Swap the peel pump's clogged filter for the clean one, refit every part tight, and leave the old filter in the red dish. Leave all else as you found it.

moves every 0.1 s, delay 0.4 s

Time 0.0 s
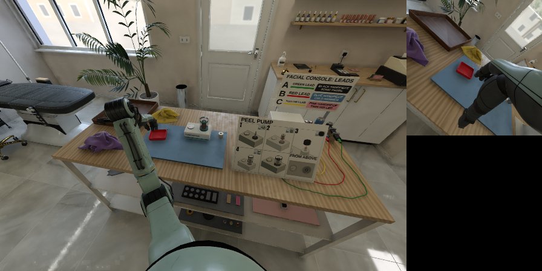C542 R425621387500600500504500600115t519487648i527625649m505626650r484626645e457631312

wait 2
Ri501500500m501500500r500488501
Ri502500500m502500500r500451492
Ri503500500m502500500r502430465
Rm502500500r503441438
Rr503473446
Rr501495471
Rr500500491
Ri500499500
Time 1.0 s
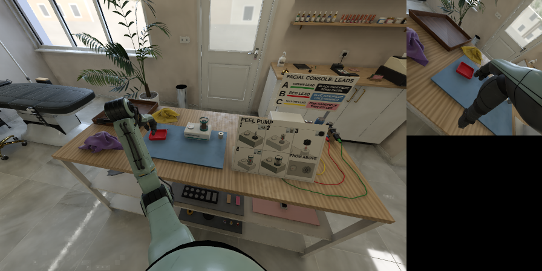C542 R425621387500600500504500600115t519487648i530625649m507626650r484562623e457631312

R503500502500497500500t500504501i500494501m500496500r500500499
R507500505500492500500t500507501i500491501m500493500
R510500507500489500500t500510501i500489500m500490500
R510500507500488500500t500510500i500490500m500490500
R511501508500495500500t500510500i500490500m500489500
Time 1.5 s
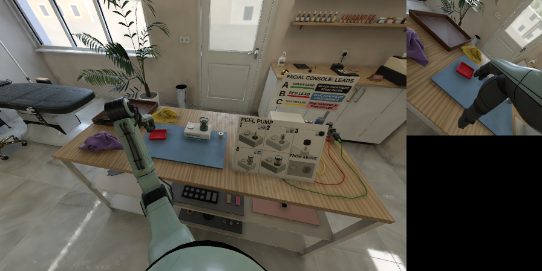C542 R426621387500600500502500600115t520488648i530622650m508625650r487548580e457631312

R512501509500505501500t500510500i500495500m500489500
R513501510500512501500t500505500i500496500m500495500
R513500510500514500500t500505500i500497500m500496500
R513500510500513499500t500509500i500495500m500496500r500500499
R513500510500513499500t500501500i500499500m500498500r500501500
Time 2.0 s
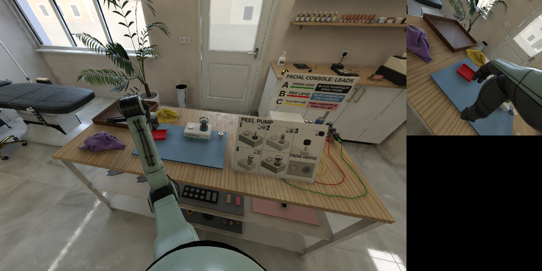C542 R430621391500600500490500599087t520502649i530607650m508610650r487548580e462632314

R516501511501514500500t500504500i500498500m500497500
R519501514501514500500t500497500i501501500m500501500r500500501
R521501516500513500500
R521501516500513500500m500501500
R527501520500515499500i500501500
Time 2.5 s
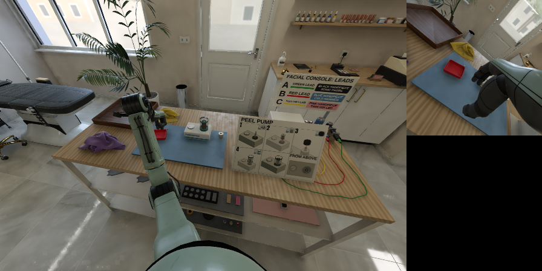C542 R438621397500600500515500599073t520511649i530602650m508603650r487549579e463630316

R535501526500517499500
R541502531501518500500
R543502532501518500500
R543502532500517500500
R542501532501517500500
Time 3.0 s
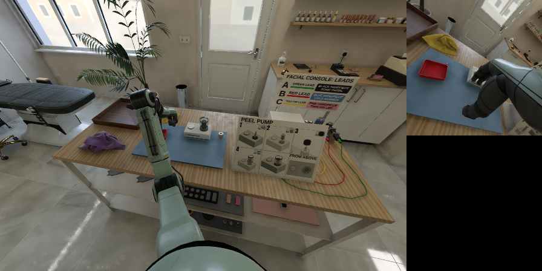C542 R451622407500600499541501591076t520509649i531603650m508604650r487548580e466626321

R542501532501518499500
R542502532501518499500
R539502529501517500500
R534501525501515500500
R529500523501512499500
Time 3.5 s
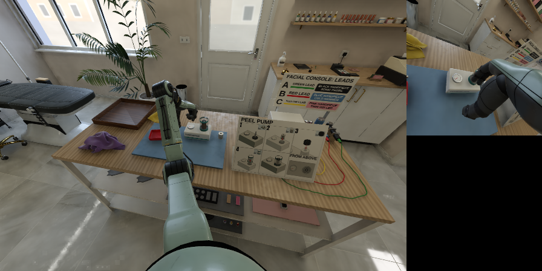C542 R474623425499600499569501572076t520509649i531603650m508604650r487548580e474616330

R524500519501510499500
R518500514502508500500
R510500508
hold
hold
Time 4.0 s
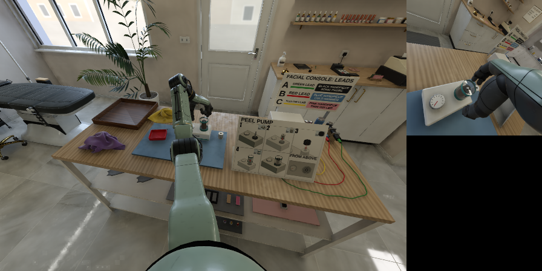C542 R493624439500600499587501549076t520509649i531603650m508604650r487548580e482597340

hold
hold
hold
R500507502
R500514503
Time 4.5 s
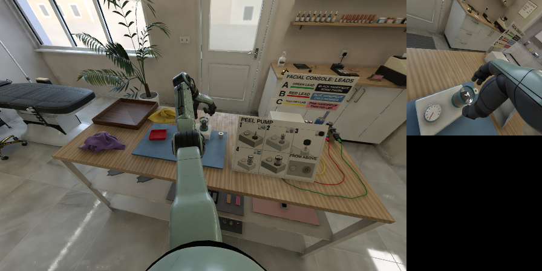C542 R497624442500600500589500545076t520509649i531603650m508604650r487548580e484590342

R500520502
R500521501t500501500i500499500m500498500
R500518500t500505500i500495500m500495500
R500513500
R500507500t500504500i500495500m500495500
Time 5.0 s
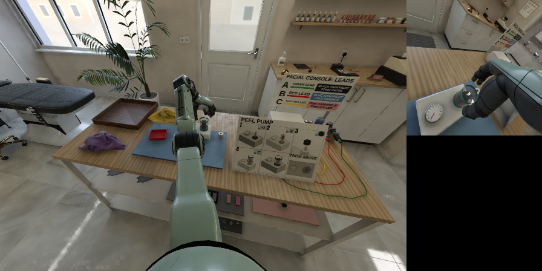C542 R497630443500600500589500545076t520509649i531603650m508604650r487548580e484592342

Rt500504500i500496500m500496500
Rt500504500
Rt500506500i500497500m500497500r500500499
Rt499500500i500499500m500499500
Rt500502500i500496500m500496500
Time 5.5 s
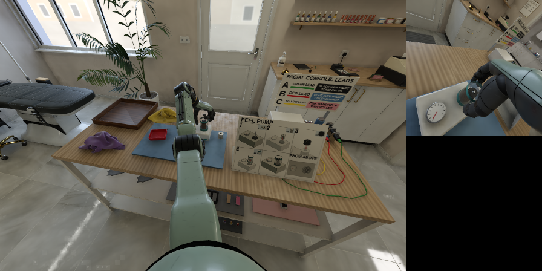C542 R497636443500600500589500545065t520513649i531598650m508598650r487548580e484594341

Rt500504500i500495500m500495500
Ri500495500m501500500
Rt500504500i500499500m500501500r500500501
Rt500504500
Rt500504500
Rt500504500
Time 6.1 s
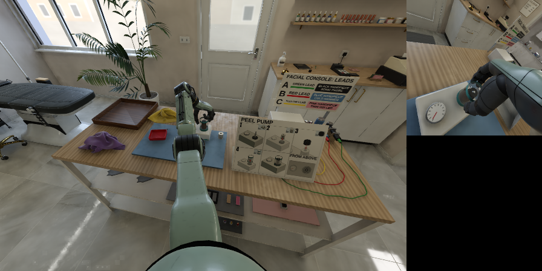C542 R497636443500600500589500545055t520519649i531593650m508594650r487548579e484594341

Rt500503499i499497499m500497499r500500499
Rt500512498i499492499m500492498r500500497
Rt501521495i499487498m500488497r500500496
Rt502524494i499486498m500487497r500500496
Rt502525494i499486498r500500496
Rr500500497
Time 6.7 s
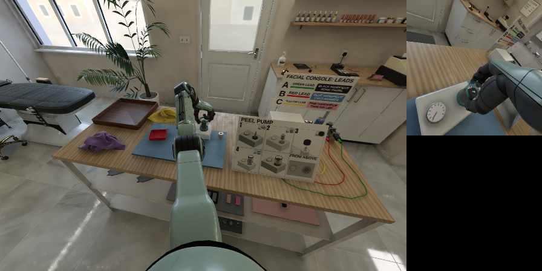C542 R497636443500600500589500545050t520524649i531592650m508594650r487548580e484594341

Rr500500497
Rr500501497
hold
Rr500501497
hold
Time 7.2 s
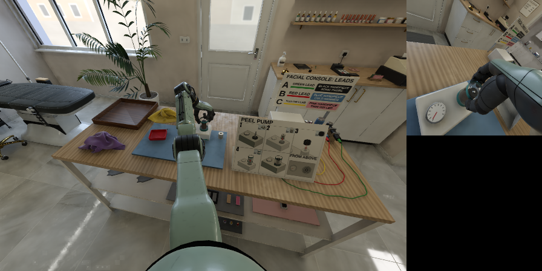C542 R497636443500600500589500545047t520526648i531591650m508593650r487548573e484594341

Rr500501497
hold
hold
R500499500499491500500r500501499
R500499499499482500500
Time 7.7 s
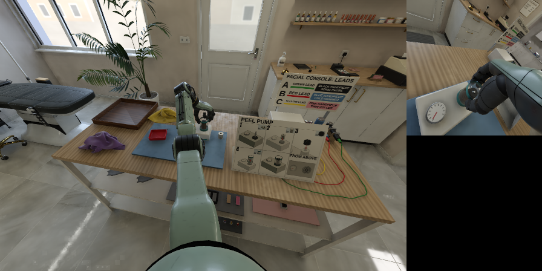C542 R497636443500600500589500545047t520526648i531591650m508593650r486550569e484594341

R500499499500479500500
R499499500501478500500
R499499500501475500500t497524494
R500499500500468501500
R500499500500463501500
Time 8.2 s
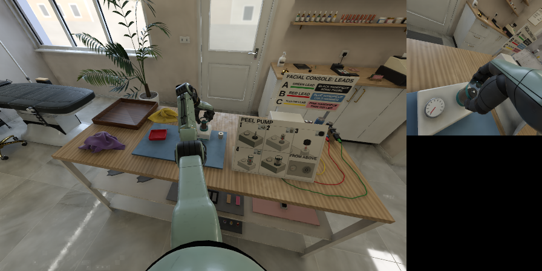C542 R497636443500600500581500559047t523526649i531591650m508592650r486551567e486600340

R501499499500462500500
R501499499500461500500
R501499500500461501500
R501499500500462501500
R501499500500463501500
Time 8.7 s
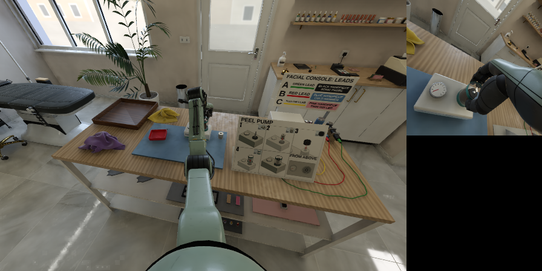C542 R497636442500600500536500593047t519525649i531590650m508592650r486551567e493614335

R501499501500466501500
R501499501499471501500
R501499501499475501500
R501499501500476501500
R501499501500479501500t501517497i499493499m500493499
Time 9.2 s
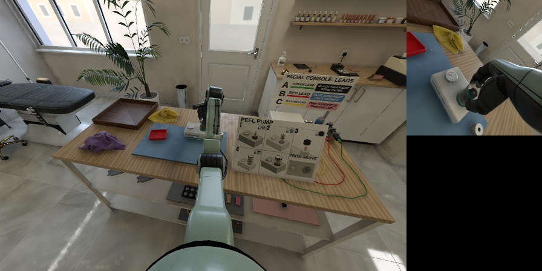C542 R497636442501600500465500594047t519525649i531589650m508592650r486551567e505612335

R500499501500486501500t500504500i500498500m500498500
R500499501t499500500i500501500m500501500
R500499500499500500500t499500500
R500500500499506500500i500501500m500502500
R500500500500514500500t499500500i500501500
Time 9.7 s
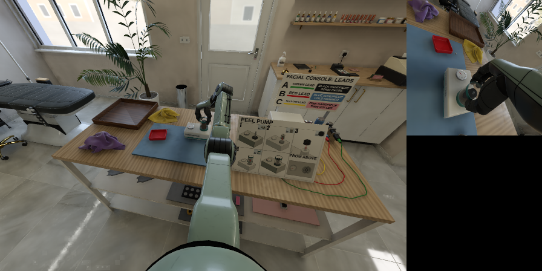C542 R498635442500600500428500569047t520524649i532589650m508592650r486551567e512597341

R500500500500520500500t499498499i500504500m500504500
R499501500499522500500t500493499i499507500m500506500r500498505
R499501500499523500500t500492499m500504500r500498506
R500501500500528500500t501495500i499502500m500501500r500499506
R500501500500534499500t501499501m500499500r500499507
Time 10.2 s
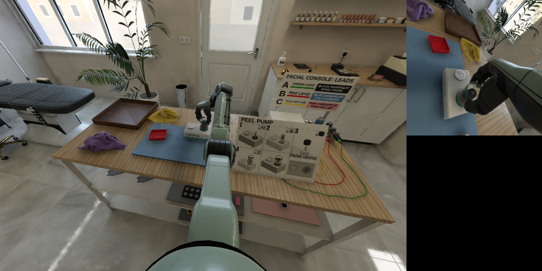C542 R498635442500600500440500580053t519521649i532592650m508594650r486551567e510602339

R499501500500537499500m500498500r500499506
R498501500500538499500t500501500r500499505
R499501500499539499500t500501500
R500500501499539499500
R500500501500538499500
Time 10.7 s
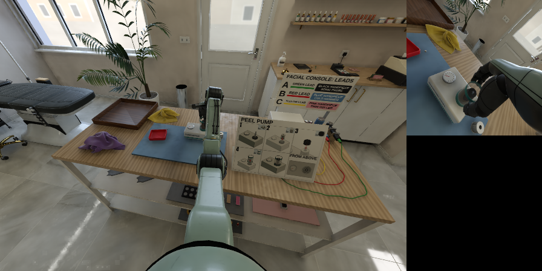C542 R498635443499600500486500599064t519514649i531597650m508598650r487549576e505613335

R500501501500536499500
R499501500499531499500
R499500500499525499500
R500500500499523499500
R500500500499522499500i500499500m500499500
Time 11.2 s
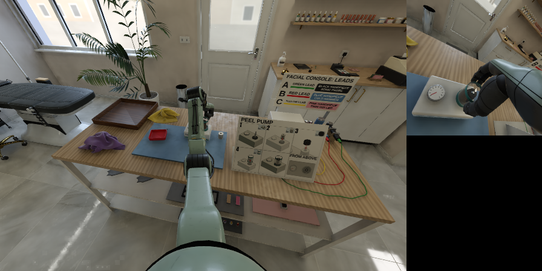C542 R498636443499600501556500583062t520515649i531597650m508597650r487548579e493613335

R500500500500516499500t500504500i500496500m500496500
R500500499500509499500t500505500i500495500m500495500
R500500499500504500500i500495500m500495500
R500499500500501500500t500504500i500494500m500495500
Rt500504500i500494500m501500500
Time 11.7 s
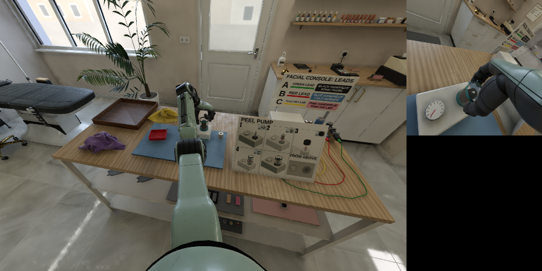C542 R498636443500600500588500548060t520516649i531595650m508595650r487548580e485596341

Rt500504500i500499500m500501500
Rt500506499i500496499m500496499
R499500500500493500500t501514497i499491498m499491498r500500497
R500500500500484500500t501519496i499488498m500489497r500500496
R500499500500479500500t501517497i499489498
R500499500500478500500i499489498r500500497
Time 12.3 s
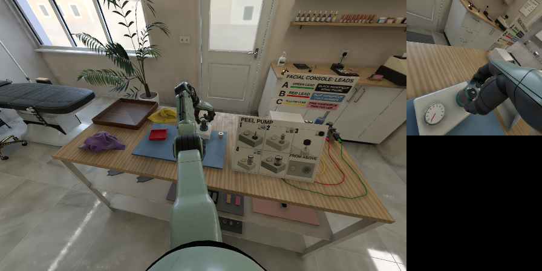C542 R498636443500600500590500544051t520521649i531590651m508592650r487548580e485594341

R500499500500476500500m500491498r500500497
R500499500500470500500t501516497r500500497
R500499500500464501500i499490498r500501497
R500499500500461501500r500501497
R500499500500461501500m500492498r500501497
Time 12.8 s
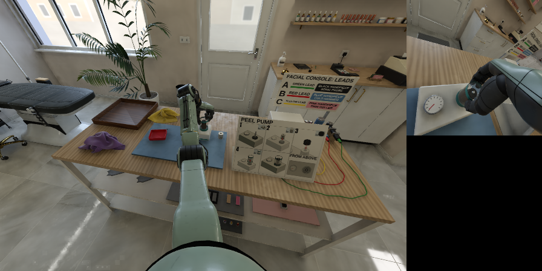C542 R498636443500600500574500568048t520523649i531589650m508590650r487548575e488606338

R500499500501462501500t502516497r500501497
R500499500501463501500i499492499
R499499500500463501500
R499499500500465501500r500502499
R500499500500470501500
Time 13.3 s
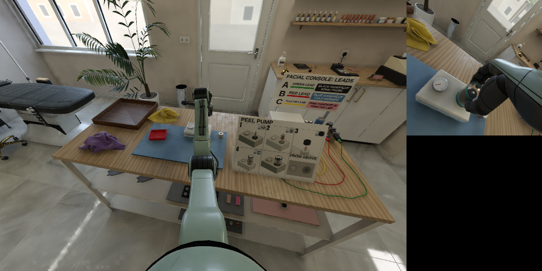C542 R498636443501600500509500600048t519522649i531588650m508589650r487549570e500614334

R500499500500475501500
R499499500500477501500
R499499500500479501500t500512498i499494499m500495499
R500499500500485500500t500504500i500498500m500499500
R500499500500493500500t500501500i500501500m500501500
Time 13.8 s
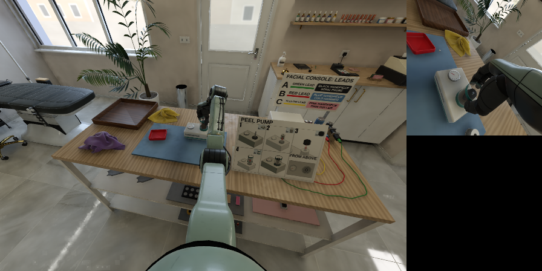C542 R498636443501600500452500587048t520521649i531588650m508589650r486552568e508606338

R499500500500499500500t500499500
R500500500500504500500i500501500m500501500
R500500500500512500500i500502500m500501500
R500500500500520500500t500498500i500504500m500503500
R499501499500523500500t500495500i500508500m500506500r500498503
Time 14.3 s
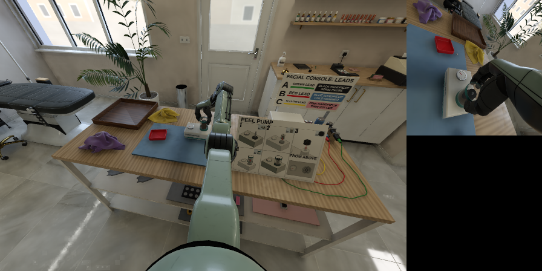C542 R498636443500600500426500568050t520520649i531588650m508589650r487552568e512592342

R500501499500523500500t500495500i500506500m500506500r500497507
R500500500500527500500t500498500r500497508
R500500500500533500500r500499507
R500501500499537499500t500501500r500500505
R499500500499539499500
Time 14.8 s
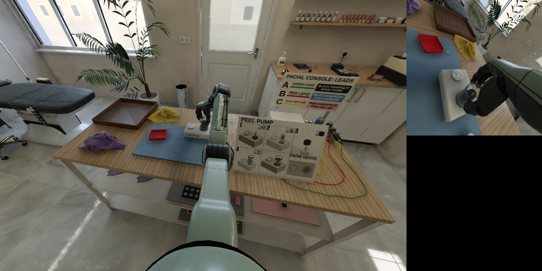C542 R498636443500600500450500587060t520516649i531595650m508594650r487551569e508607337

R499500500500539499500r500500502
R500500500500539499500
R500500500500538499500
R500500500499537499500
R500500500499532498500
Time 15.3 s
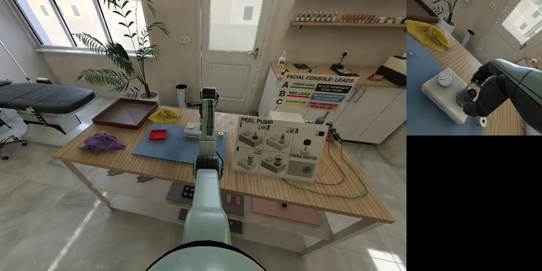C542 R498636443499600500514500599063t520515649i531597650m508597650r487549579e498615334

R500499500500526498500
R500500500500523499500
R499499500499522499500t500501500i500499500m500499500
R500499500499517499500t500504500i500496500m500496500
R500499500500509500500t500505500i500495500m500495500
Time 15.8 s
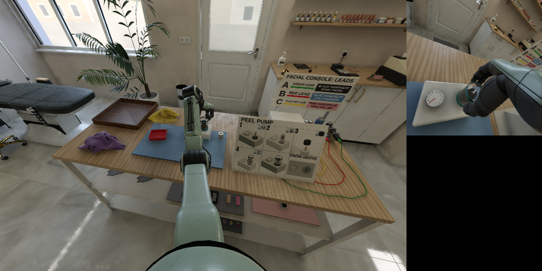C542 R498636443499600500569501573063t520515649i531597650m508597650r487549579e489608337

R500500499500504500500t499505500i500495500m500495500
Rt499504500i500495500m500495500
Rt500504500i500494500m500495500
Rt500504500i500499500m500500499
R499500500500499500500i499498499m500498499
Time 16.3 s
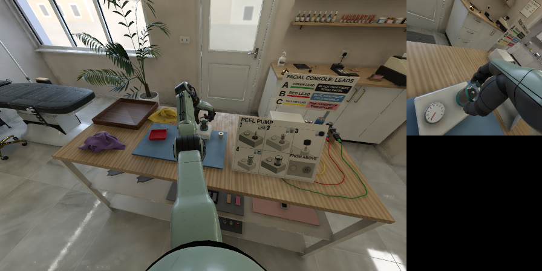C542 R498636443500600500590500544055t520519649i531593650m508593650r487549579e485594342

R499500500500493500500t501509499i499495499m500495499r500500497
R500500500500484500500t501514497i499491498m500491498
R500500500500479500500r500500496
R500500500500478500500t501515498i499490499m500491498r500500497
R500499500500476500500t501515498r500500497
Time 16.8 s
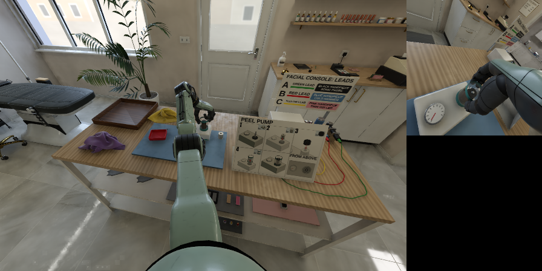C542 R498636443500600500589500545050t519522649i531591650m508591650r487549579e485594342

R500499500500469500500r500500497
R500500500500464501500r500501497
R500500500500462501500
R500500500500461501500r500501497
R500500500500462501500
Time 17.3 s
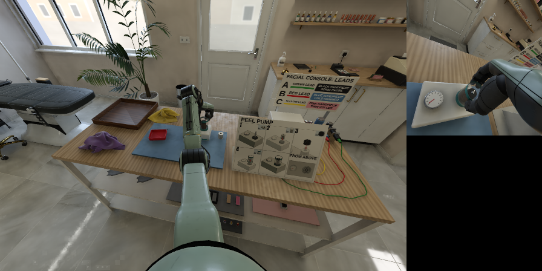C542 R498636443501600500562500578048t519523649i531589650m508590650r487549574e489608337

R500500500500462501500i500492498r500501497
R500500500500463501500
R500500500500466501500
R500500500500472501500
R500499500500477501500
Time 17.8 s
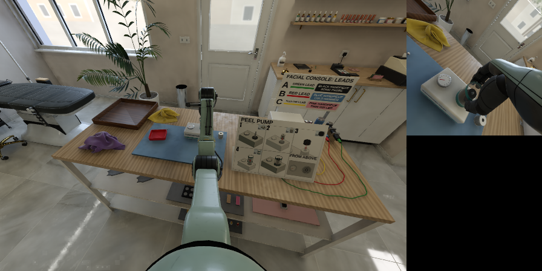C542 R498635443501600500494500600048t519522649i531588650m508589650r487550569e500614335

R500499500500479501500
R499500500500480501500
R500500500500484501500t500508499i499496500m500496499
R499500500500490500500t500501500i500501500m500500501
Rt500499500m500501500
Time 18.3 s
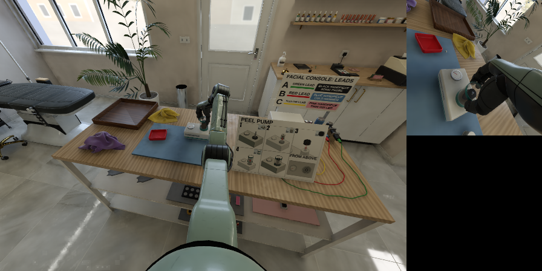C542 R498635443501600500442500581048t520522649i531588650m508589650r487551568e509604339

R500500500500501500500i500501500
R500500500500508501500t500500499i500501500m500501500
R500500500500516500500t500499500i500502500m500502500
R499500500500521500500t500496500i500505500m500505500r500500501
R499500500500523500500t500494500i500506500m500506500r500498505
